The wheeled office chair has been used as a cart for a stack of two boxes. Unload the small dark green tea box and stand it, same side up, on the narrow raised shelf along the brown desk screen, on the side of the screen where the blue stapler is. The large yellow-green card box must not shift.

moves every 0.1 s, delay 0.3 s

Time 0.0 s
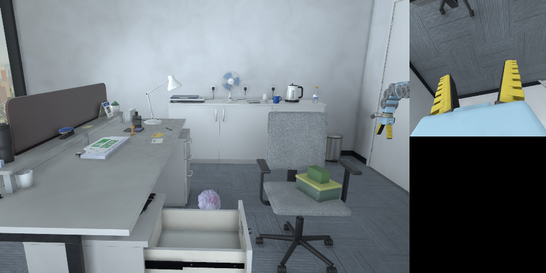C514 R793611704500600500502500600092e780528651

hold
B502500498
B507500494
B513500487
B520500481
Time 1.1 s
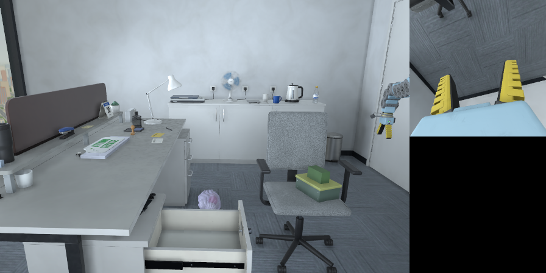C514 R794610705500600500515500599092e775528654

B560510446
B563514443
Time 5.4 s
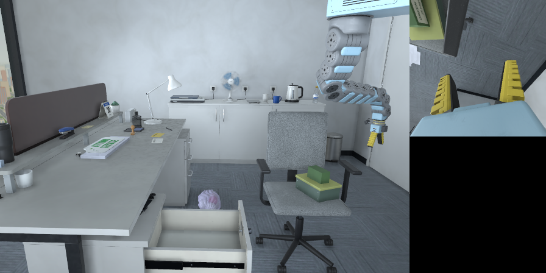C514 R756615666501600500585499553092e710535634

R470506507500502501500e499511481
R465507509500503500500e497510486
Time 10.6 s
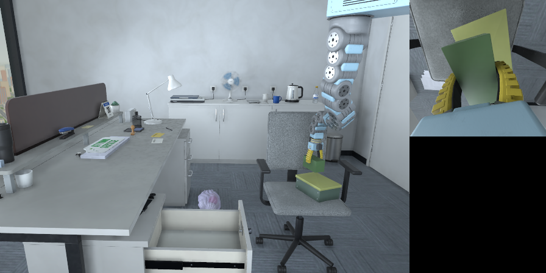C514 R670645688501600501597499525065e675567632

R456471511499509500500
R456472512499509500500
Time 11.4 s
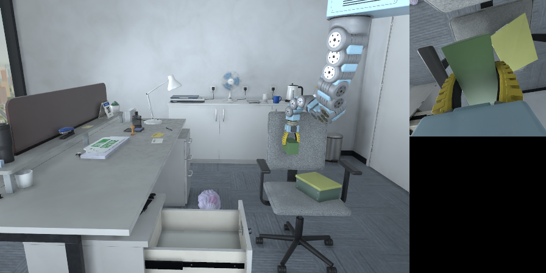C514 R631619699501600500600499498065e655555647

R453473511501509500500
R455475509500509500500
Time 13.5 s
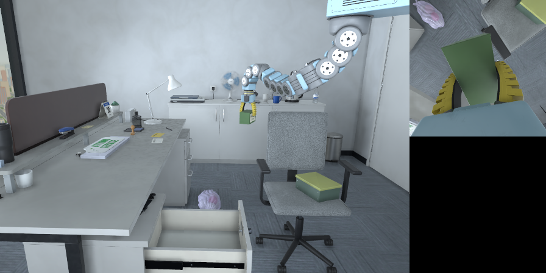C514 R564575707500600499589499453065e590516658

B519524510
B523527511
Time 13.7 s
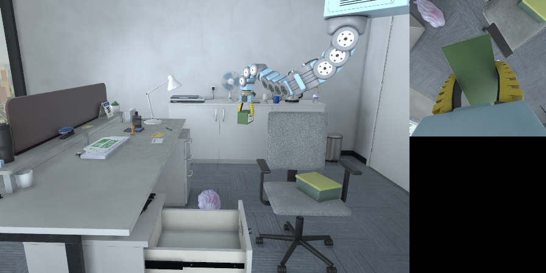C514 R558575707500600500589500454065e585516658

B526531513
B529534515
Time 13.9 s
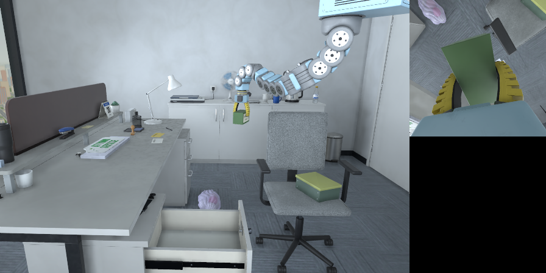C514 R549575705500600500590499456065e577516657

B533537516
B536540517
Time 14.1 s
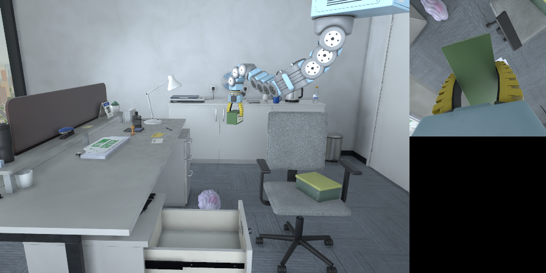C514 R537575704500600500590500457065e566516656

B539543518
B542545519
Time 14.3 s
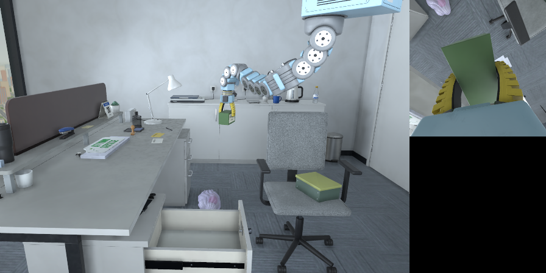C514 R519575701500600500592500460065e553516655

B545546520
B547547521
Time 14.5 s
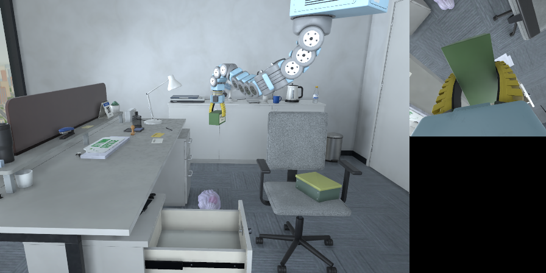C514 R505575699500600500593500462065e537516653

B549547521
R500500499 B552547521
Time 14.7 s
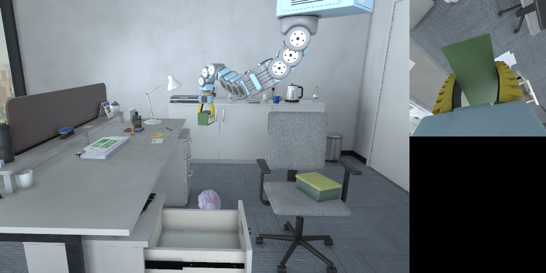C514 R487575696500600500594500465065e519516651

B553548522
B554548523
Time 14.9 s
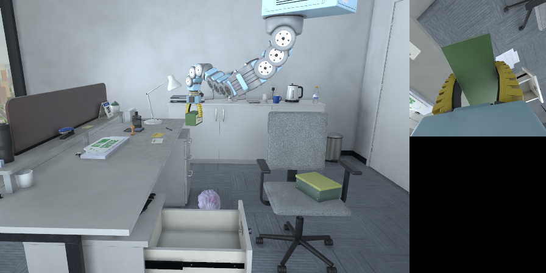C514 R467575693500600500595499468065e501516649

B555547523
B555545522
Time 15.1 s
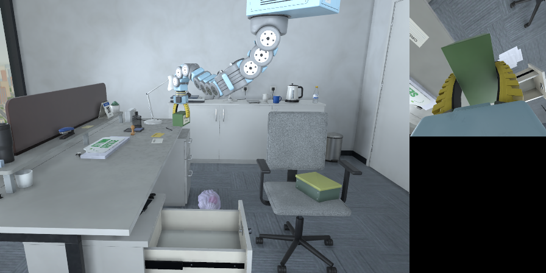C514 R446575689500600500596500471065e482516646

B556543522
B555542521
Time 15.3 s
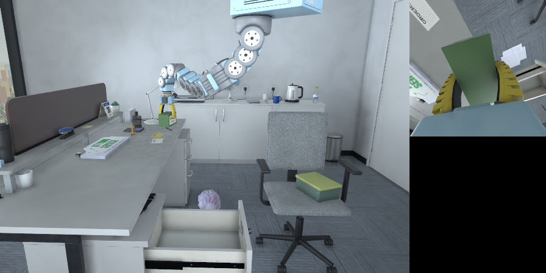C514 R425575685501600500597499475065e462516643

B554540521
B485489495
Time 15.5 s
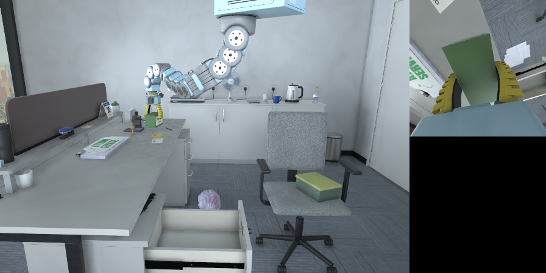C514 R400575680500600500598500479064e444516641

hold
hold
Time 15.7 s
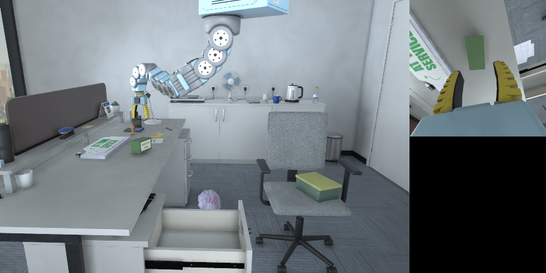C514 R381574676500600499598500482064e426516638

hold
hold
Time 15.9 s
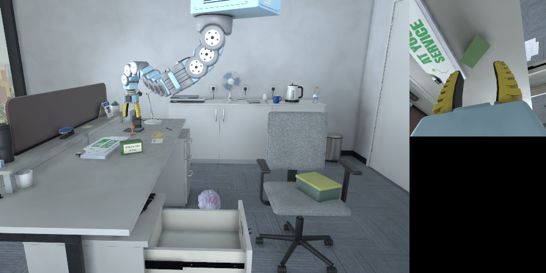C514 R409578681503600500597497478064e439516640

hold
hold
